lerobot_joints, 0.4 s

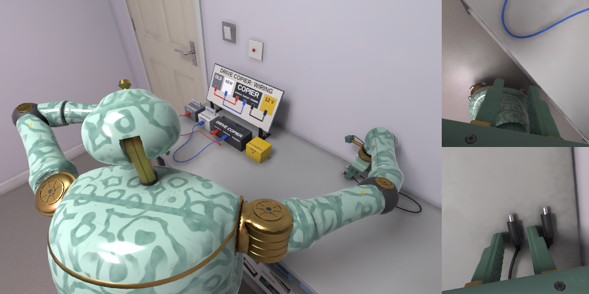R joints 86 63 -79 50 125 -93 -46, 556 -568 16, 11 15 -98, 85 -53 1, 30. L joints 126 53 -110 129 114 -78 99, 446 170 137, 18 -20 -96, 1 -98 21, 30. Torso joints 232. Base. Camera -153 -223 779, 71 18 -68, 20 -98 -5
{"right_j1.pos": 85.6, "right_j2.pos": 62.6, "right_j3.pos": -79.0, "right_j4.pos": 49.8, "right_j5.pos": 124.8, "right_j6.pos": -92.7, "right_j7.pos": -45.9, "right_grip.pos": 27, "left_j1.pos": 125.6, "left_j2.pos": 53.3, "left_j3.pos": -110.2, "left_j4.pos": 129.3, "left_j5.pos": 114.3, "left_j6.pos": -78.2, "left_j7.pos": 98.9, "left_grip.pos": 27, "t1.pos": 231.6, "forward.pos": 0.0, "left.pos": 0.0, "turn_left.pos": 0.0}

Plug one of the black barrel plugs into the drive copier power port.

{"right_j1.pos": 85.2, "right_j2.pos": 62.1, "right_j3.pos": -78.9, "right_j4.pos": 49.1, "right_j5.pos": 124.6, "right_j6.pos": -92.2, "right_j7.pos": -46.4, "right_grip.pos": 27, "left_j1.pos": 125.6, "left_j2.pos": 53.3, "left_j3.pos": -110.2, "left_j4.pos": 129.3, "left_j5.pos": 114.3, "left_j6.pos": -78.2, "left_j7.pos": 98.9, "left_grip.pos": 27, "t1.pos": 231.6, "forward.pos": -0.1, "left.pos": -0.1, "turn_left.pos": 0.0}
